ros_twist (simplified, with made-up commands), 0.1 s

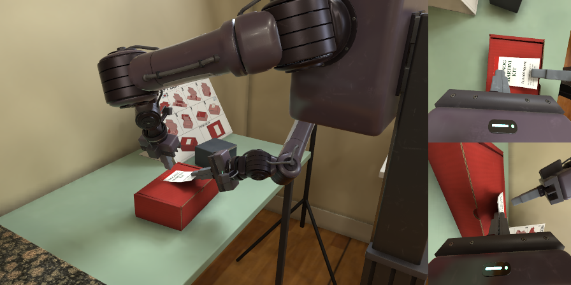R 463 -26 103, 92 15 -37, 37 6 93, 0. L 550 0 121, 6 -42 -91, -99 -16 1, 0. Base. Camera -161 763 632, 53 -75 -39, -81 -58 1

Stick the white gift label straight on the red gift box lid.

right_twist: {linear: {x: 0.001, y: 0.002, z: -0.005}, angular: {x: 0.00, y: 0.00, z: 0.00}}
right_gripper: {position: 0.000}
left_twist: {linear: {x: 0.000, y: -0.019, z: -0.017}, angular: {x: 0.00, y: 0.00, z: 0.00}}
left_gripper: {position: 0.000}
cmd_vel: {linear: {x: 0.000, y: 0.000}, angular: {z: 0.00}}
